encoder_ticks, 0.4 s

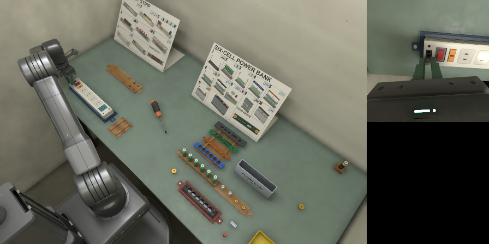R joints -75 64 48 0 68 65, 302 641 877, 0 0 -100, 16 -99 0, 13. Torso joints 471. Base. Camera 31 -435 1944, 39 38 -84, 70 -72 1
1196,2778,2594,2046,2819,2792,13,471,0,0,2048

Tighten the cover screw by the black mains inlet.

1196,2777,2595,2047,2818,2194,13,471,0,0,2048
